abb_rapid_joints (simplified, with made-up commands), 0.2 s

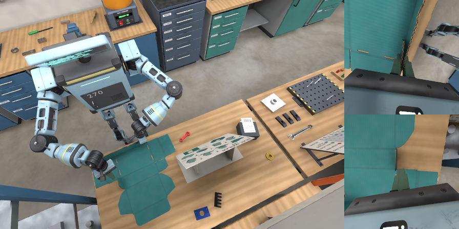R joints 79 27 -78 85 57 -76 42, 570 -124 93, 34 6 -94, 27 -96 4, 0. L joints 88 33 -101 106 77 -69 -11, 409 105 52, 2 -13 -99, -100 -8 -1, 7. Torso joints 509. Base. Camera 885 180 1151, -47 16 -87, 39 92 -4
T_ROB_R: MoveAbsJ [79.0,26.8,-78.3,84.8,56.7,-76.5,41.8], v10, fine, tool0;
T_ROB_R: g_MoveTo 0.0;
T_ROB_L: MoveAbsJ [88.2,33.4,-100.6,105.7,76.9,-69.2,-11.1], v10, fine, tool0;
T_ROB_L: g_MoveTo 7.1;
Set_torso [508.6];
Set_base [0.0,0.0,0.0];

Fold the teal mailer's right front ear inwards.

T_ROB_R: MoveAbsJ [79.3,31.0,-78.8,92.4,58.5,-77.8,36.0], v200, fine, tool0;
T_ROB_L: MoveAbsJ [88.3,33.3,-100.7,105.5,77.1,-69.6,-11.1], v10, fine, tool0;
T_ROB_L: g_MoveTo 4.1;
